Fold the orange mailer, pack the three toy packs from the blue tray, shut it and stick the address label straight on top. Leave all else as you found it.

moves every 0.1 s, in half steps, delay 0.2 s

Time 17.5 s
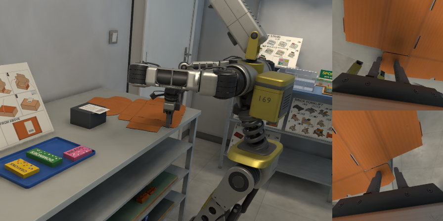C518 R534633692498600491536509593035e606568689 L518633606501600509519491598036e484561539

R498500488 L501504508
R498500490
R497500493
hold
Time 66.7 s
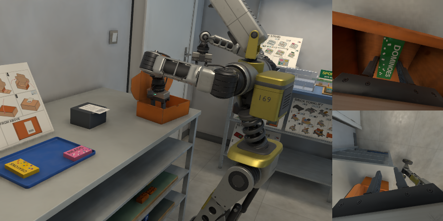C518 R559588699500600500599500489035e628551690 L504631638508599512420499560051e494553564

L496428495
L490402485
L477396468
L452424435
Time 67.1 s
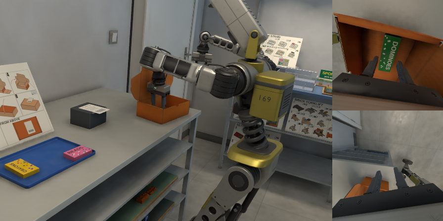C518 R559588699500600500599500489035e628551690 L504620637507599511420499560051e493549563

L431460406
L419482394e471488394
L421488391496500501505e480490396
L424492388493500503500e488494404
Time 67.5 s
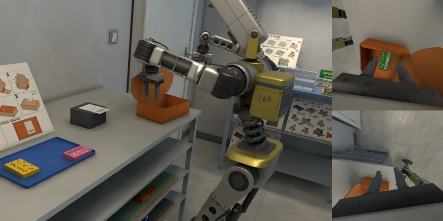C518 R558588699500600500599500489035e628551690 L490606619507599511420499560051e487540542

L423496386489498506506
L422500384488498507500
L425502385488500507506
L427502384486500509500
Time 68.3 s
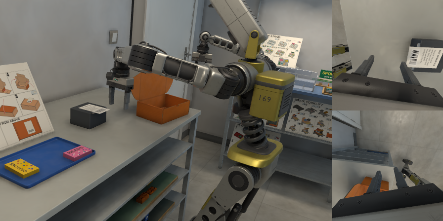C518 R559589699500600500599500489035e628551690 L457605569497600495419500559073e488541506

L426502383485498510505
L427502384485498510500
L427502384485498510506
L424502383485498512500e513506472
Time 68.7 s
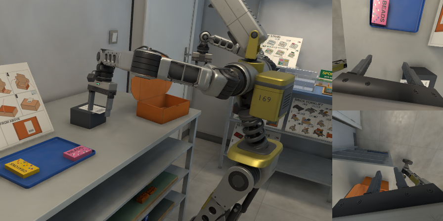C518 R558588699500600500599500489035e628551690 L443605546491599486418501558084e490543497

L426502383485498512506
L425500385487498511500
L424502383486498509506
L424504383485498510500
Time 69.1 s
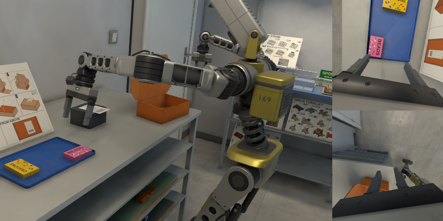C518 R559588699500600500599500489035e628551690 L425606518483595474417500556096e493546490

L427502384485498512505
L429502390485498512500
L432500399487498511503
L444500420491500510500
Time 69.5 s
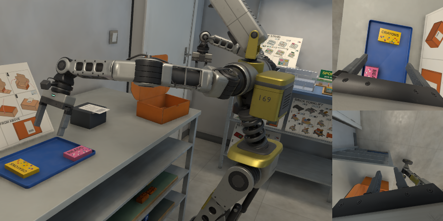C518 R559588699500600500599500489035e628551690 L410606492477591464416501554107e491549492

L460500445492500507500
L477500472
hold
hold
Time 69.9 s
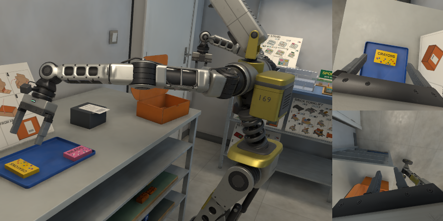C518 R558588699500600500599500489035e628551690 L402606479474587459416500554110e488552499

hold
hold
L500504500
L499520496497500503500
L495540493493500505500
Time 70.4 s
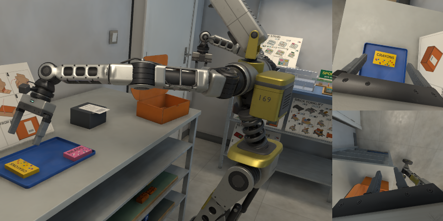C518 R558588699500600500599500489035e628551690 L401606479474587459416500554110e488552500

L494560489489500506500
L492570490489500506500
L495572491491500505500
L496564495495500504500
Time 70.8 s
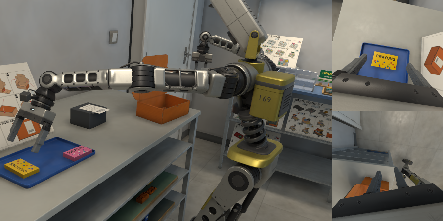C518 R558588699500600500599500489035e628551690 L400614478471584455416500554110e487556499

L499546498
L500528500
L501512502
hold
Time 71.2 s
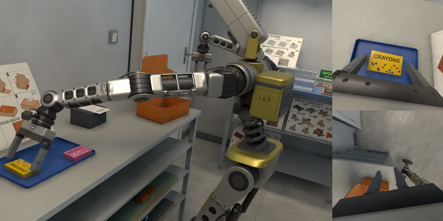C518 R558588699500600500599500489035e628551690 L400628476469582451416500554110e486563503

L500500500
L499500498500500500472
hold
hold
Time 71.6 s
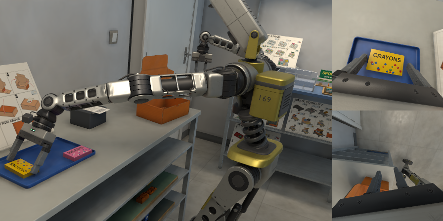C518 R559588699500600500599500489035e628551690 L400629477469582452416500554109e486565504

hold
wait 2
L500478500
L501450502
L503414503
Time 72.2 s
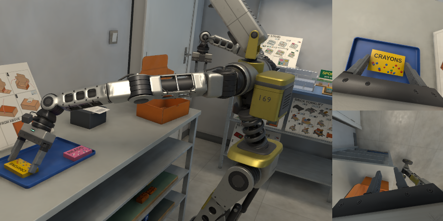C518 R558588699500600500599500489035e628551690 L400629477469582452416500554094e486564503

L508392510503494501500
L528410541517478506500
L550444575530462510500
L563474594534450511500
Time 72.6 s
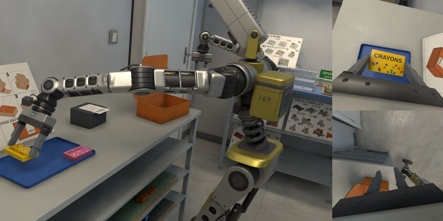C518 R558588699500600500599500489035e628551690 L401610479469583453414497551094e489552495

L567492603535446508500
L568500607534444506500
L569500604534442504500e506486493
L569502604533440503500e502488499
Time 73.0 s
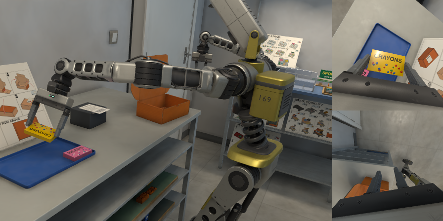C518 R558588699500600500599500489035e628551690 L414605499477591465403481514094e493549489

L570502606530440501500
L570502606529440498500
L569502604528438496500
L570502606528438494500
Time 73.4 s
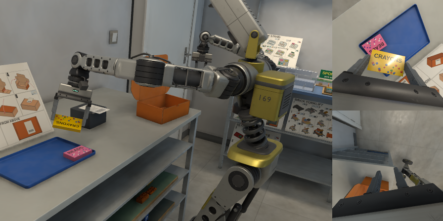C518 R558588699500600500599500489035e628551690 L429605521487597479408480467094e493547489

L570502606524438491500
L569502604521438488500e489494523
L567500605521438488500e490488525
L567500605520438486500
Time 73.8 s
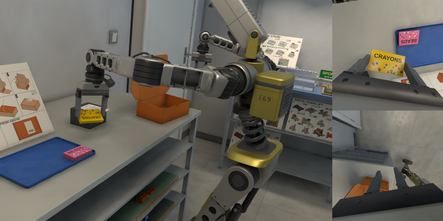C518 R558588699500600500599500489035e628551690 L444605543498600494432494427094e491546493

L569500604519438482500
L569502604516438479500
L567500603515438477500
L567500603512440476500e488492541
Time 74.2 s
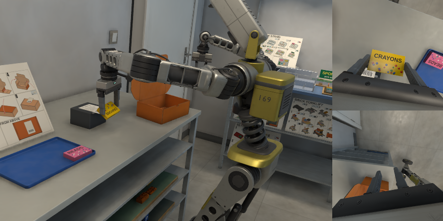C518 R558588699500600500599500489035e628551690 L458604566508599509472511404094e489545499

L566498601512440474500
L566500601510440470500
L565502599508442469500
L564500598507442467500
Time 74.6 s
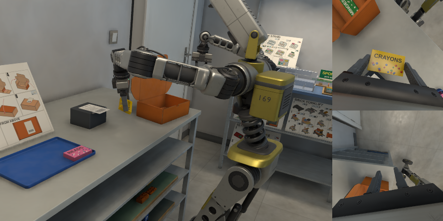C518 R559588699500600500599500489035e628551690 L473604588518595524520520404094e486544509

L564500598506444466500
L565500599503446463500
L567500603501450463500e496500568
L571504608501462474500e501494577
